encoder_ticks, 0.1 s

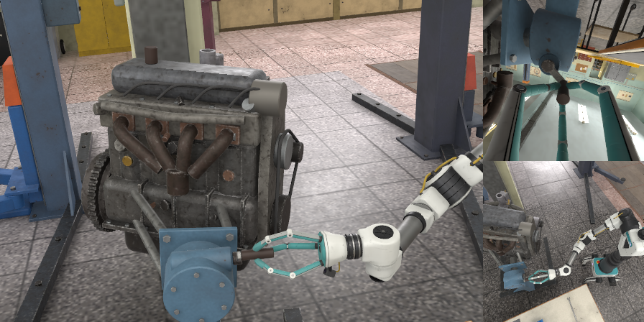R joints 55 -5 -72 59 -53 -48 26, 833 216 874, 98 20 0, -19 93 30, 16, tips 0 -13 198, 11 7 198, -16 7 199. Torso joints 240. Camera 667 1348 1606, 15 -91 -40, -99 -14 -7
2675,1994,1232,2714,1440,1505,2348,16,0,-13,198,11,7,198,-16,7,199,240

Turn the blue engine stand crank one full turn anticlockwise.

2706,1982,1131,2643,1443,1480,2064,50,-1,23,182,-31,-18,173,35,-13,171,240
